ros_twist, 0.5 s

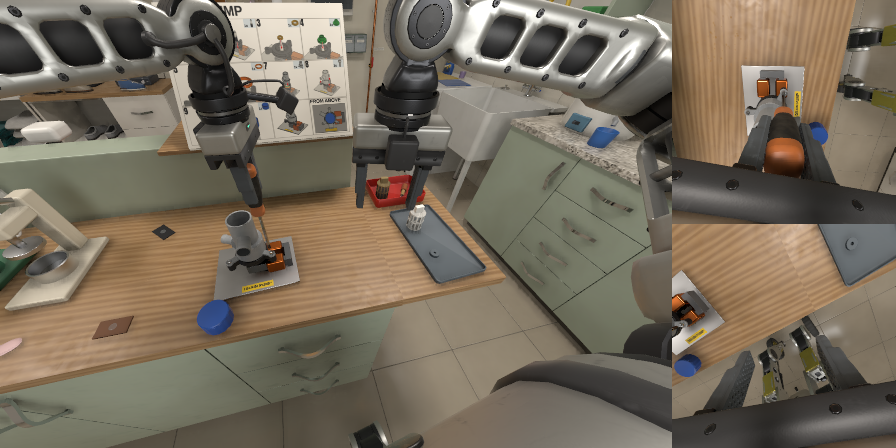R 353 -197 252, 0 0 -100, -40 -91 0, 68. L 467 -2 241, -1 -3 -100, -96 28 0, 29. Base. Head -20 44. Camera 117 -28 468, 68 -25 -69, -34 -94 0

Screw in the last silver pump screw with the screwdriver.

right_twist: {linear: {x: 0.000, y: 0.000, z: 0.000}, angular: {x: 0.00, y: 0.00, z: 0.00}}
right_gripper: {position: 0.068}
left_twist: {linear: {x: -0.001, y: 0.000, z: -0.023}, angular: {x: 0.00, y: 0.00, z: -0.24}}
left_gripper: {position: 0.000}
cmd_vel: {linear: {x: 0.000, y: 0.000}, angular: {z: 0.000}}
head: {pan: 0.00, tilt: 0.00}
